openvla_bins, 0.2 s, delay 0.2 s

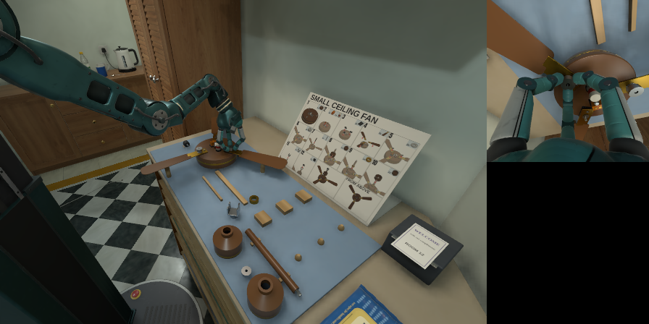R -49 -62 911, 2 81 59, -95 -17 27, 18, tips 0 -17 152, 15 9 151, -15 9 151. Base. Camera 566, -2 -81 -58

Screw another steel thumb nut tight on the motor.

128 128 128 129 164 153 5 128 128 128 128 128 128 128 128 128 128 128 128
